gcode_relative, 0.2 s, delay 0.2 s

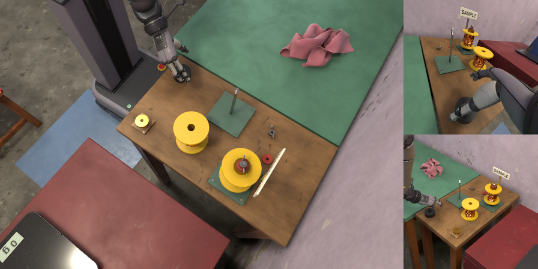R 449 -120 71, 45 29 -85, 55 -84 0, 81, tips 13 -11 103, 20 89 104, 5 90 105, -9 34 55. Base. Camera 727 -484 703, -19 31 -93, 84 54 1

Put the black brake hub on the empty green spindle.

G91 G1 X-7.1 Y6.3 Z-0.3 A-0.2 B0.2 C-3.3 S80.6
